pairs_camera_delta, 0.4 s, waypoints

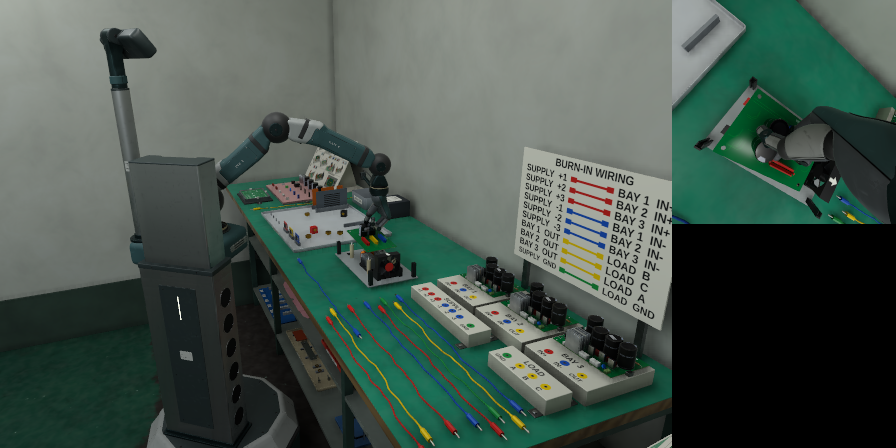R 109 22 1741, -58 80 13, 78 50 38, 0, tips 59 54 111, 20 44 120, 5 35 74. Base. Camera 1527, -3 -94 -33

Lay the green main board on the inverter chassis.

position x=+1 y=+10 z=-14 rotation rx=+0.0 ry=+0.0 rz=-0.1 thumb thumb_x=-7 thumb_y=+2 thumb_z=+2 index index_x=+0 index_y=-2 index_z=-1 middle middle_x=+0 middle_y=+0 middle_z=+1 | base forward=+0 left=+0 turn_left=+0.0
